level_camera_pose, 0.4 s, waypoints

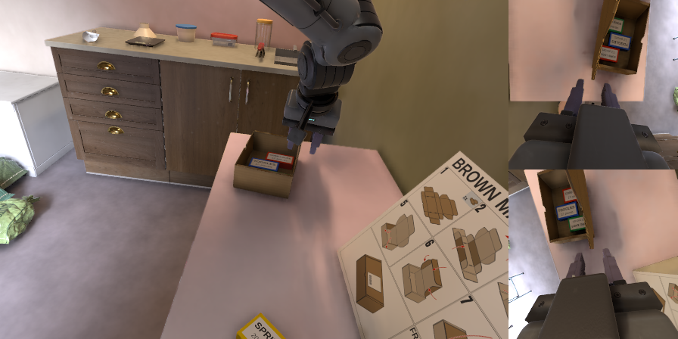R 129 276 567, 6 88 47, 98 4 -21, 36. L 206 276 927, -13 88 -45, -98 -4 21, 36. Base. Camera 474, 5 52 85, 100 -10 0
R532569392506588547598504479036 L552569482487588455402496521036 B500500500

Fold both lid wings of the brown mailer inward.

R532579397508588546598503479000 L550579476488588455402497521000
